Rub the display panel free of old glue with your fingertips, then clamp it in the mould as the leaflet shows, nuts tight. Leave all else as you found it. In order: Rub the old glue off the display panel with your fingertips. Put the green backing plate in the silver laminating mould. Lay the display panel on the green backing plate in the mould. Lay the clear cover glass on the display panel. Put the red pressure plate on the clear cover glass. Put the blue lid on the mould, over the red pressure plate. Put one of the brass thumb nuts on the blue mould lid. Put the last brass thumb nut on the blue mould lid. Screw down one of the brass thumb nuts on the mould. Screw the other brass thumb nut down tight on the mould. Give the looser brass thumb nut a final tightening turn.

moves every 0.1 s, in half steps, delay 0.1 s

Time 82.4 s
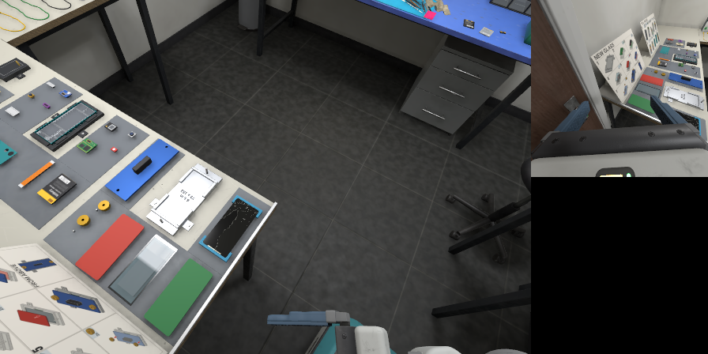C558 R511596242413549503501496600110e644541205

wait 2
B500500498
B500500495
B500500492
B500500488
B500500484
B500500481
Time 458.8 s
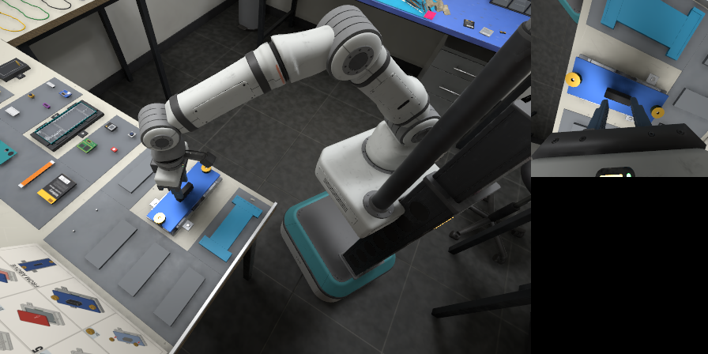C558 R459661339500600500505500400039e543570366

R530500550501380498500
R529500547503382499500
R526500544502382501500
R525500541500380500500
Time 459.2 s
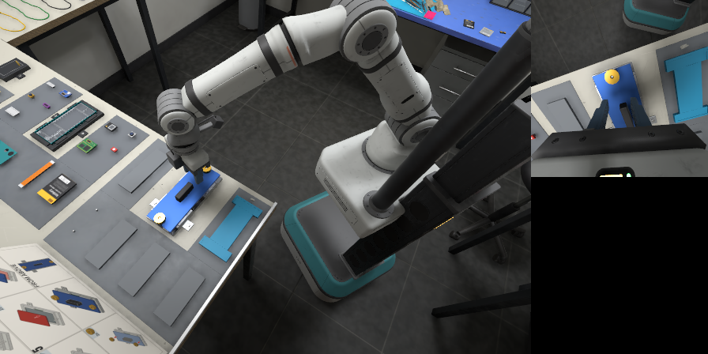C558 R465661349500600500577500436039e547564371

R521502534500380500500
R516508524500380500500
R512512516502382501500
R507516513502382501500
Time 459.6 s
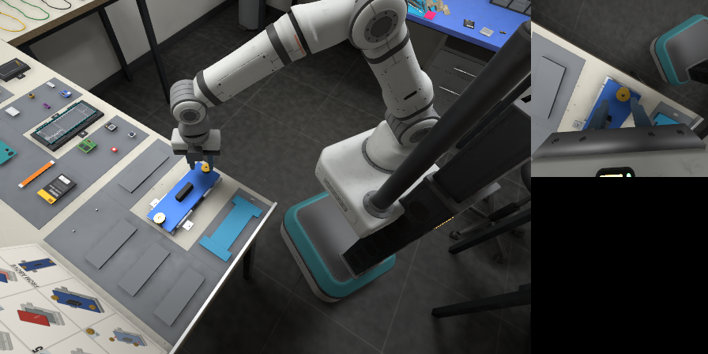C558 R469661356500600499599500515039e550560374

R504516508500380500500
R503518503500380500500
R502518501500382500500
R500518500500382500500
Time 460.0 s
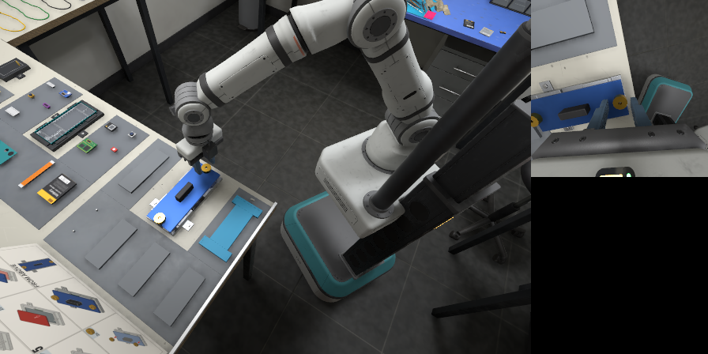C558 R470665358500600500556500583039e550561375

R500514500500406500500
R500508500500450500500
hold
hold
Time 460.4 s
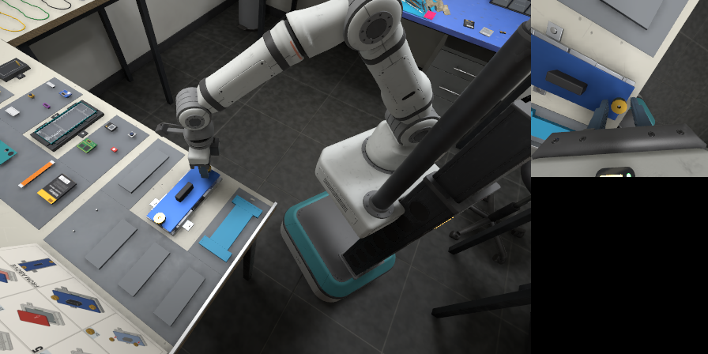C558 R470668358500600500496500600039e549562375

hold
R500498500500500500461
hold
hold
hold
